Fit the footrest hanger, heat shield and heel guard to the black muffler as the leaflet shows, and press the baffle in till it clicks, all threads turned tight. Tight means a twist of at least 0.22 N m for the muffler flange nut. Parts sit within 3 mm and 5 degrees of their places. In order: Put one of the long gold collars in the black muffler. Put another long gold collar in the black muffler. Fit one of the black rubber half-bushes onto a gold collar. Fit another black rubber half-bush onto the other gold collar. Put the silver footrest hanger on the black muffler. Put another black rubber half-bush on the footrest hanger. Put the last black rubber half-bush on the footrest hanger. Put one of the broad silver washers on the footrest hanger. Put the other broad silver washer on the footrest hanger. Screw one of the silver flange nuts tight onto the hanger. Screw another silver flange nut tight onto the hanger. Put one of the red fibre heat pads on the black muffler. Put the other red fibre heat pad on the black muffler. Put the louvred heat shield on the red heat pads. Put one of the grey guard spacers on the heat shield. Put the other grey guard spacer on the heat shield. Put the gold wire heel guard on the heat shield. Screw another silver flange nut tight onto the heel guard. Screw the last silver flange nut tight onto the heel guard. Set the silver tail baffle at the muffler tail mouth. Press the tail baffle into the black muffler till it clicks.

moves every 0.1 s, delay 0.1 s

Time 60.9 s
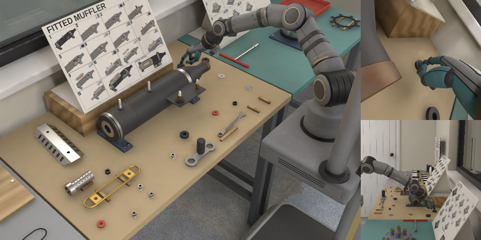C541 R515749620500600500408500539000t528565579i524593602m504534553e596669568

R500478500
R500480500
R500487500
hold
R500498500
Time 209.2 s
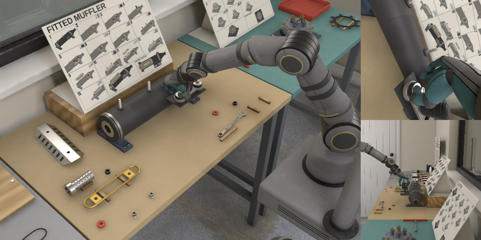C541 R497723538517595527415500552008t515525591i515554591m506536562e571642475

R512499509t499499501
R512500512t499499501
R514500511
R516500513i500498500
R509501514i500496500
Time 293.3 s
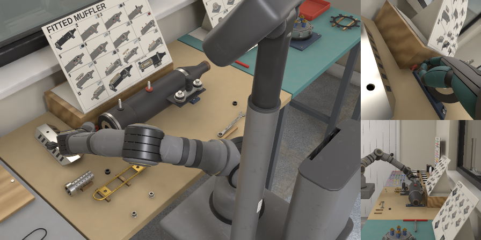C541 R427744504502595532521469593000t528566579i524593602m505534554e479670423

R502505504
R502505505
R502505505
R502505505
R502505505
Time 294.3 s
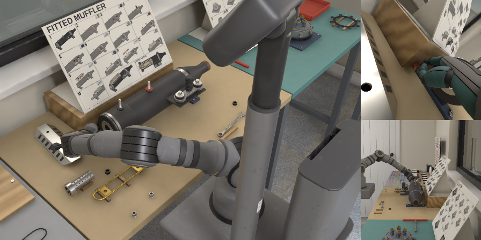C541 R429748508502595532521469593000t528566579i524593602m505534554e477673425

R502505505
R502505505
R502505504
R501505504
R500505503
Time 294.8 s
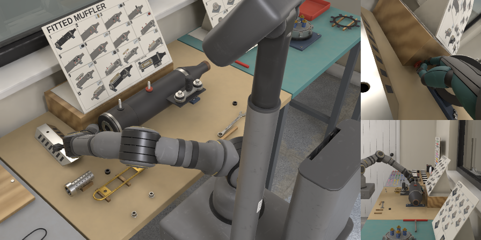C541 R429751510502595532521469593000t528566579i524593602m505534554e476674426

R499505503
R499504503
R499502502i500501499
Ri501501499
Ri501500499
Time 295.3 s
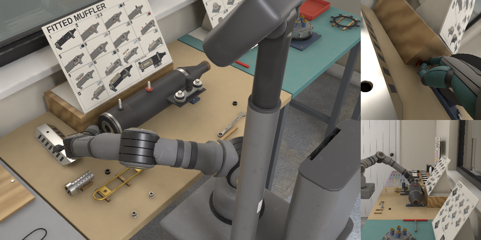C541 R429753511502595532521468593000t528566579i523592602m505534554e476676427

hold
Ri502500500
hold
R498500500
R496500499i502499501
R494500497i503500500
R493500495
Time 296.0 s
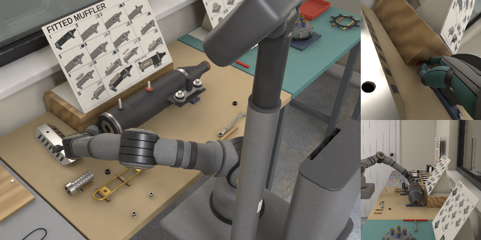C541 R428753510502595532521468592000t528566579i523592602m505534554e476676427

R492500493
R491500492
R491500492
R490500492i503501500
R490500491i503502500
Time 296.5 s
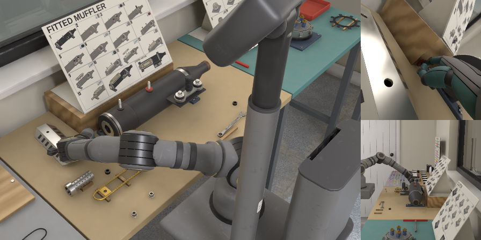C541 R425753507502595532521469592000t528566579i523591602m505534554e475677427

R491500492
R494500495i504502499
hold
hold
Ri504502499
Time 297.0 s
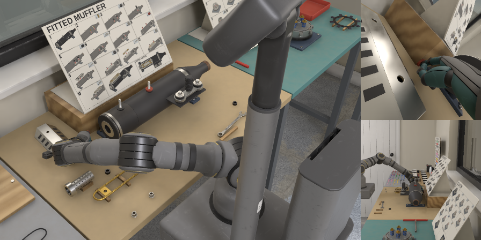C541 R422753504502595532521469592000t528566579i524592602m505534554e475678426

hold
R499498501i504502498
R501495500i504502498
R503491500
R501487502i503502499
R499486504i501501500
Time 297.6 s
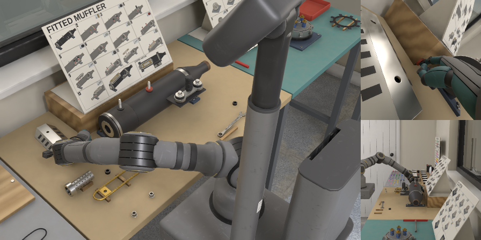C541 R423751504502595532521469593000t528566579i526592601m505534554e476677425

R497491504
R497496504
R500500501i502504498
R503501499
R506500496i503505498
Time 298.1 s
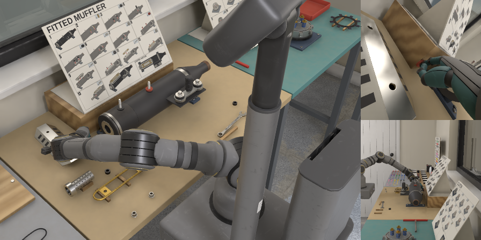C541 R422749504502595532521469593000t528566579i524590602m505534554e476676426

R508500495i502503499
R506500495i499500500
Ri498498501
hold
hold
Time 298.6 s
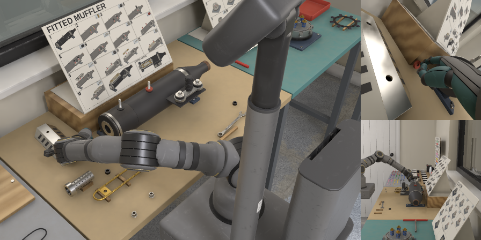C541 R425749502502595532521469593000t528566579i525593601m505534554e477674423

hold
hold
hold
hold
R499497503
R498495506
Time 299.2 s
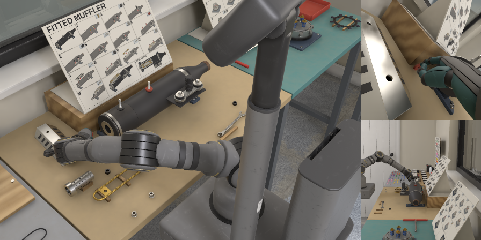C541 R425749502502595532521469593000t528566579i525593602m505534554e477674423

R496497508
R496501509
R499504505
R504505500
R508501495499499500500
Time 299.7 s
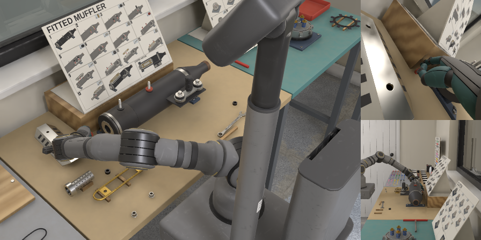C541 R423749505502595532521469593000t528566579i525592602m505534554e476675426

R510496494496497499500
R510489494492493499500
R510485496489490498500
R509485497489489498500
R508487498491491498500
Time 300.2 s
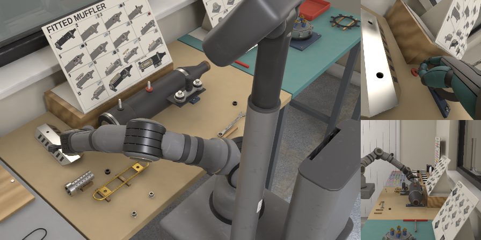C541 R427746502501597522512478597000t528566579i525592602m505534554e480667425

R505492499494494499500
hold
hold
hold
R500507501
R501514502
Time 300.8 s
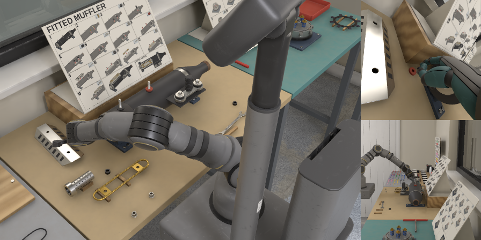C541 R429743501501599516504484599000t528566579i525592602m505534554e483660427

R501518502
R501517501
R501514501
R500510500
R501505498
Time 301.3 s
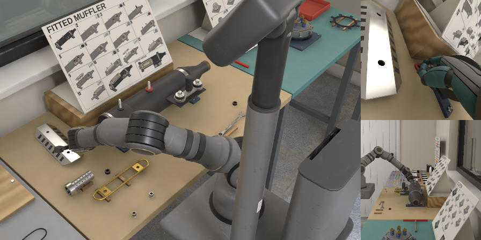C541 R429750501501599516504484599000t528566579i525592602m505534554e481664427

R503502495500499500500
R506500491499497500500
R507499488499495500500
R508499485499494500500
R510499483499494500500i499498501
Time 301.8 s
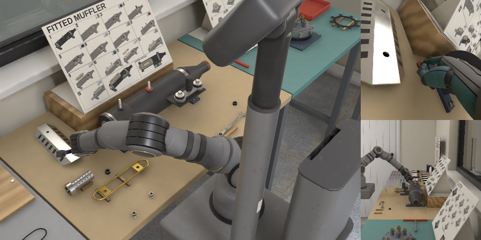C541 R430751498500599515501485599000t528566579i525593601m505534554e482663425

R510499483498494500500
R509500484498494500500i500499500
R506500488i500499500
R505500492499497500500
R502500496
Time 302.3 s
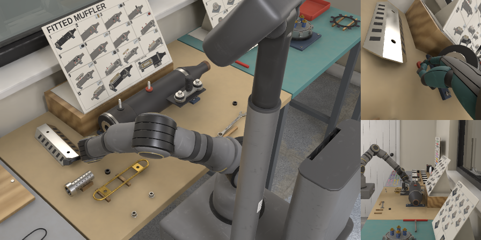C541 R434751491499599514492486599000t528566579i524593601m505534554e486659419

hold
hold
R500487500i500498501
R501475501
R501468501i500500501
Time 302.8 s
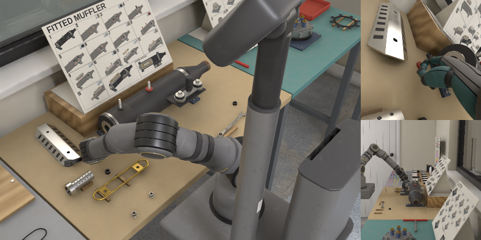C541 R434750490499599513491487599000t528566579i524592602m505534554e487658419

R501470501i500501500
R500480501
hold
hold
hold
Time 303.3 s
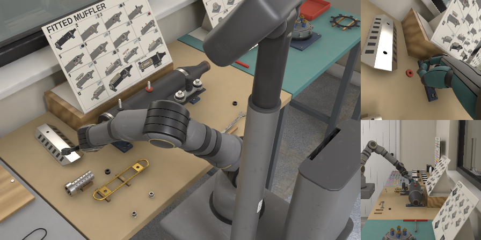C541 R434740490499599513491487599000t528566579i524592602m505534554e492651420

R501500501
Rt499494507i498500500m500500501
Rt497476520i494499501m500500503
Rt492445527i492498502m500501505
Rt490438519i493496502m501502507
Rt488447506i494497501
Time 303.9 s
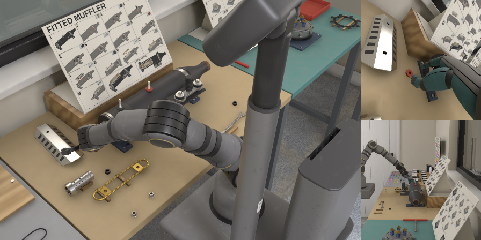C541 R434740490499599513491487599018t524533604i518592603m505534557e492651420

Rt491471498m500502504
Rt495485496
Rt498493498
R500500502t499502500i499497501
R498499507498496499500t500506501i500495502
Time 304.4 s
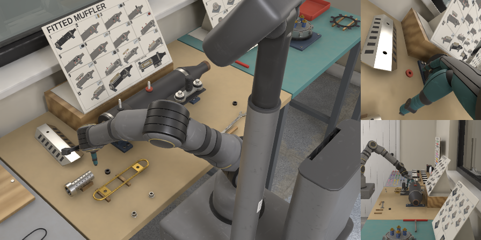C541 R434740490499599513491487599060t513491604i513589604m505537562e492651420

R496499514496491499500t500507500i500493502
R494500522494487499500t500508495i500490495
R494500526493485499500t500511488i500489490
R493500527493484499500t500510487i500490486
R494501526494485499500t500509490i500491490
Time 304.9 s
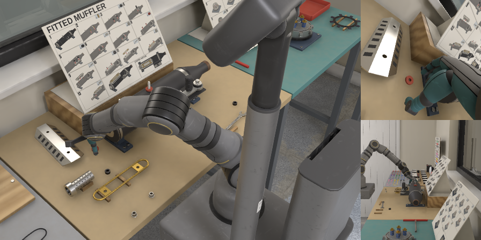C541 R432740497499600506475494597037t513506598i513573599m505537562e492649429

R495507519495489499500t500507496i500493496
R498514511497493500500t499502499i500499500m500500499
R499513505t500502499i500498499m501500500
Ri500498499
R501501501500500500500t500504499i501495498m500500499
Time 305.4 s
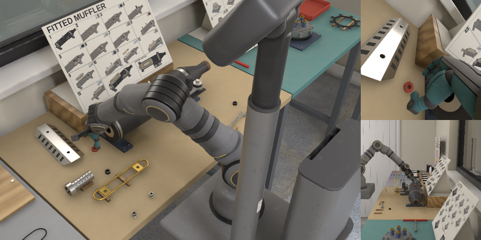C541 R430744503500600500462500593026t513513591i513566592m505537562e492650440

Rt500502500i500499500m499500500
Ri500498500
R500502500m500500501
R500510501t500499500
R500519501t500502499i500496499m500500498
R501523501t501500500i500499500m501500500
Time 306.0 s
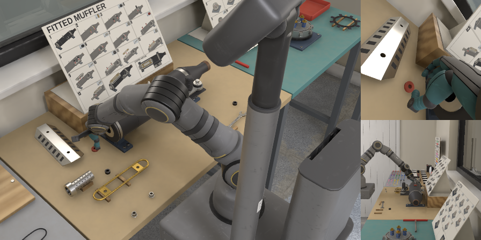C541 R431745503500600500462500593022t513515590i514563591m505537562e491650440

R501522501t501501500i500501500m500500501
R501514501m500500501
hold
hold
Rt500503500i500498501
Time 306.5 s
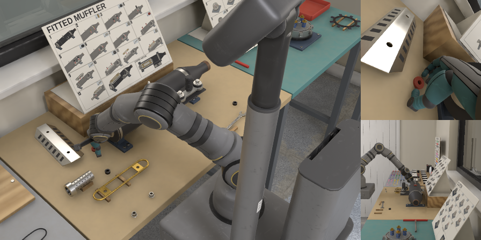C541 R431753503500600500462500593021t514516590i514562591m505537562e487655439

Rt500505500i500496501
hold
Ri500495500
Rt500502500i500495500
Ri500495500
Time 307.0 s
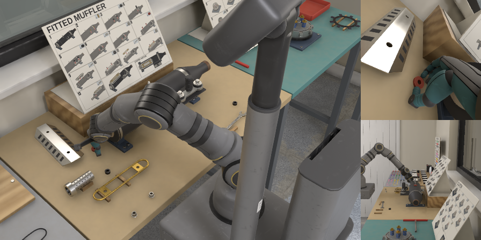C541 R431753503500600500462500593014t514521590i514558591m505537562e487655439

Rt500502500i500495500
Rt500499500i500499500
Rt500502499i500498499m500500498
Rt500503498i500497498m500500497
hold
Rt501504499i501495499m500500497
R500500501
Rm500500497
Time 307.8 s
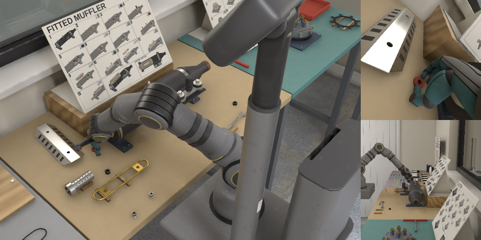C541 R431753503500600500462500593010t514523590i515555591m505537559e487655439

hold
hold
R500498501m500500498
R500495501
R500491501
R501487500m500500498
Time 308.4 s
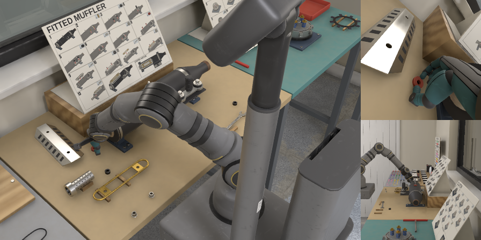C541 R430752503500600500462500593010t515523591i515554592m505537555e487655440

R501484500
R500483501
R500488501
hold
hold
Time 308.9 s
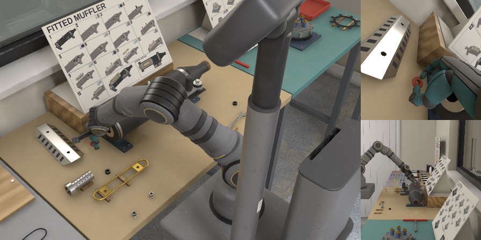C541 R430746503500600500462500593010t515523590i515554592m505537553e490651440

hold
R504486503500499500500
R507472506500498500500
R510457509500497500500
R511450511500496500500
